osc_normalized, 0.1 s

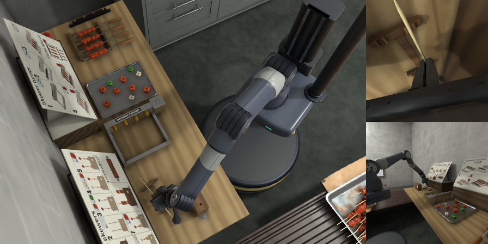R 685 -105 46, 9 -52 -85, 96 -17 21, 2. Base. Camera 904 178 1621, -31 -23 -92, -62 78 2

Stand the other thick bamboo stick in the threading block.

[-0.002, 0.060, 0.115, 0.006, -0.007, -0.006, 1.00, 0.000, 0.000, 0.000]
